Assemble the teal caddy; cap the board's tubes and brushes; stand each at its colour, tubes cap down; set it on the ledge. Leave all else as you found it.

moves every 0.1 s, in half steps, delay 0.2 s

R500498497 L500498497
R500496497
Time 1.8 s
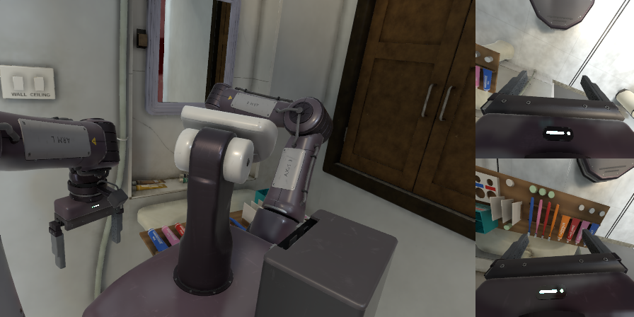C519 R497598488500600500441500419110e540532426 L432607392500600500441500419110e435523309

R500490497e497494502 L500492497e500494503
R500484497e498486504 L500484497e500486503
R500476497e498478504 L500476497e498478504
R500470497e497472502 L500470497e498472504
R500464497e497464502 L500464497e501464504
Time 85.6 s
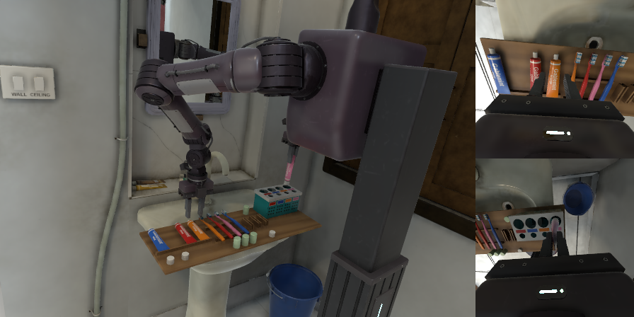C519 R563603567496600500583503556008e636512556 L473640499500600499582501557037e450523447

hold
hold
R500502497499498498500 L502506499
R501506494499498496500 L503518500503498500500
R501518494498500494500 L503534500
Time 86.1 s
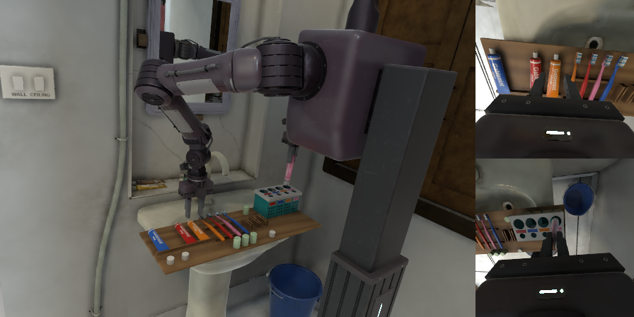C519 R563603567497600499582503557008e635512556 L473640500500600499582500557037e450523447

R499530496 L503544498
R499544496499500498500 L502542499
R500554497 L502536499
R500562497 L500522497
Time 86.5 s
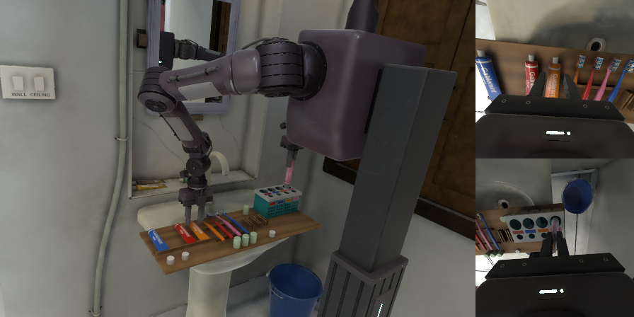C519 R563610566500600498582501557008e632515557 L474649500500600500582500557037e453528449

R500564497 L499508498
R499554498 L500502497
R499542498
R500524497
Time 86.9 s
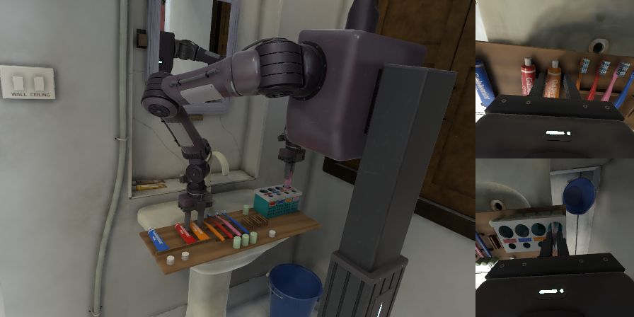C519 R563624566500600498582501557008e629521557 L474652500500600500582500557037e454530450

R503510498
R502502499
hold
hold
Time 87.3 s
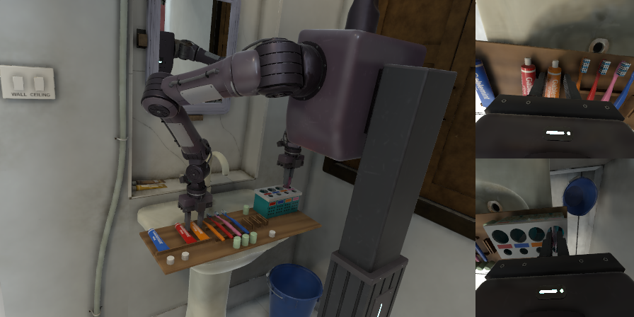C519 R563627566499600498582502557008e628522557 L474652500500600501582500557037e454530450

R502502499502500499514 L500500500500500500485
hold
L502498499
hold
hold
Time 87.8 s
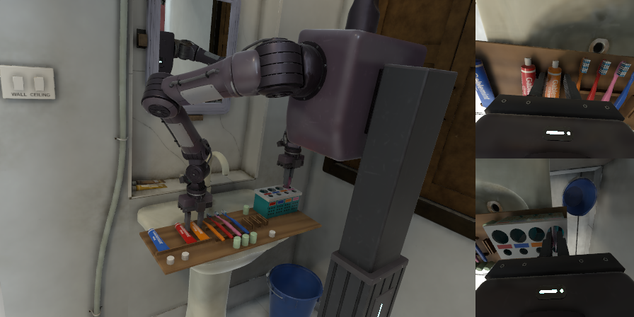C519 R563627566500600498582501557008e628522557 L474652500500600500582500557037e454530450

R499498498
hold
R500496497500500500500
hold
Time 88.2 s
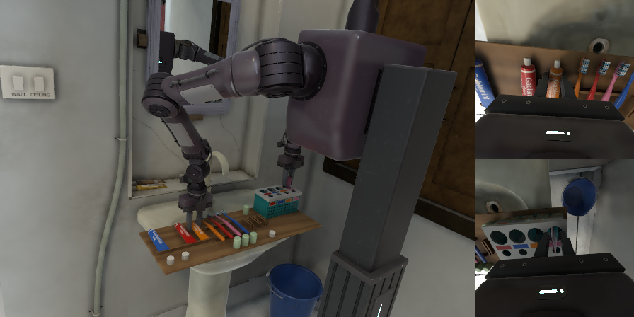C519 R563628566500600498582501557022e628522557 L474652500500600500582500557024e454530450

hold
hold
hold
hold
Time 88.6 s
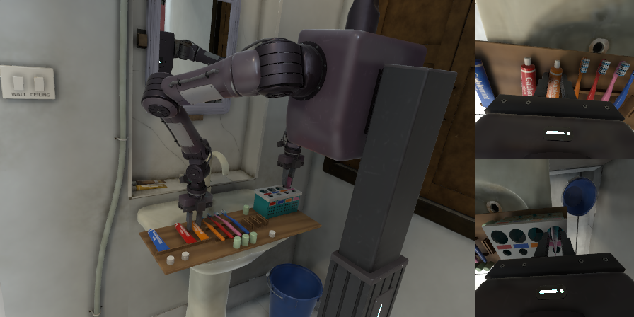C519 R563628566500600498582501557022e628522557 L474652500500600500582500557024e454530450

R500488497 L500488497
R499474496 L500476497
R493454490500500503500 L502460496500496497500
R487440479495500506504 L508448494502486493500
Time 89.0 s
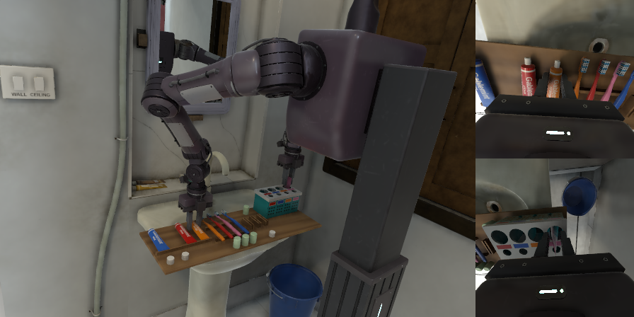C519 R563626566500600498582501557022e628521557 L474651500500600500582500557024e453529449

R466438458491500514500 L517448490508466484500e476478458
R445446431485500521500 L525454487510444473500
R428458412483500525500e498498501 L533458484509426461500
R422468404483500527500e496504501 L537460480508418454500
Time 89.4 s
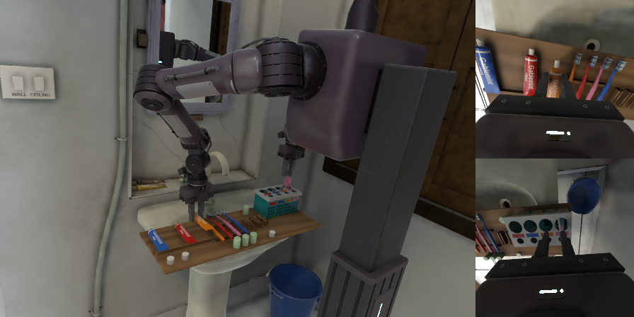C519 R558614559492599493582510556024e632518556 L477640499508600505569491572024e448524438

R417474400481500529500e493514500 L539462479502416449500
R417478400480500530500e487524499 L541462478496418444500
R417482400481500531500e484528499 L542464479489420441500
R418484402481500531500e482532499 L542464479485426439500
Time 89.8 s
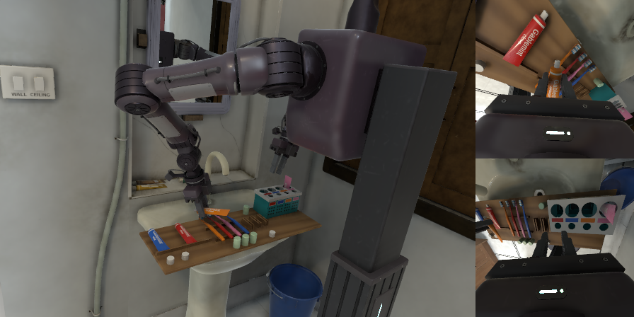C519 R541607538472594480577534553026e631521556 L485632495534591522508473596024e446525417

R418486402481500531500e475538496 L536468481484438445500
R418488402481500531500e469542495 L528476484487454455500
R420492408483502527500 L518486491491474472500
R427500417485502521500 L509494496496490488500
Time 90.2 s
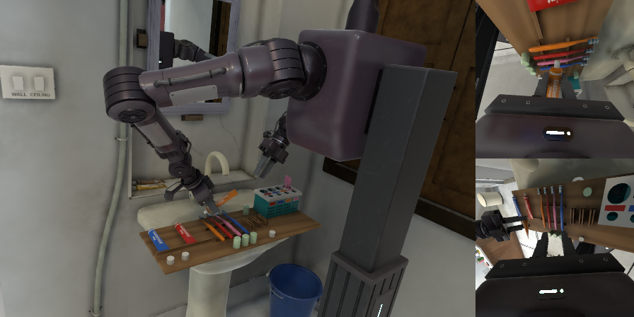C519 R523604516452581466567559546026e625529555 L493624491555575538451492587024e447526404

R445504439492500513500
R467506462498500507500 L502498499500500500500
R487504482 L502498499500500500500
hold
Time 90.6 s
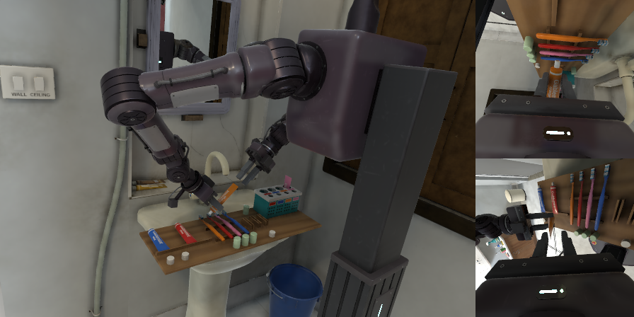C519 R508604500442571460558570540026e617537554 L494623490558571540443500582024e448526403

hold
hold
hold
hold
